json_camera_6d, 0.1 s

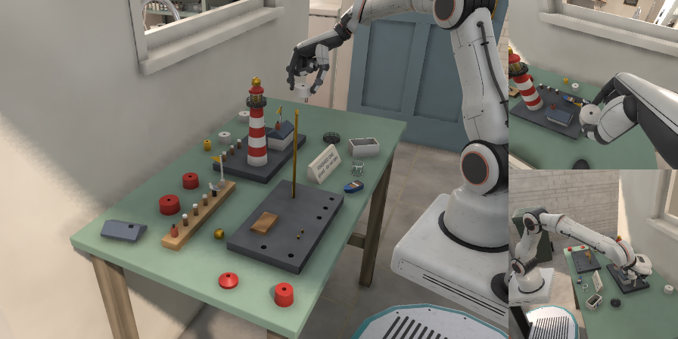R 160 -270 1382, -19 97 16, -88 -24 41, 31, tips 21 31 176, 21 103 178, 9 64 89, -14 60 80, -31 59 72. Base. Camera 666, -2 -86 -51
{"arm": {"position": [0.160, -0.270, 1.382], "rotation": [-0.434, 0.063, -0.899, -0.881, -0.240, 0.408], "gripper": 0.031, "thumb": [0.021, 0.031, 0.176], "index": [0.021, 0.103, 0.178], "middle": [0.009, 0.064, 0.089], "ring": [-0.014, 0.060, 0.080], "little": [-0.031, 0.059, 0.072]}, "base": [0.000, 0.000, 0.000]}

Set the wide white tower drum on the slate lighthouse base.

{"arm": {"position": [0.168, -0.266, 1.327], "rotation": [-0.314, 0.075, -0.946, -0.941, -0.156, 0.300], "gripper": 0.015, "thumb": [0.022, 0.044, 0.174], "index": [0.023, 0.089, 0.176], "middle": [0.009, 0.063, 0.089], "ring": [-0.014, 0.061, 0.079], "little": [-0.031, 0.059, 0.072]}, "base": [0.000, 0.000, 0.000]}
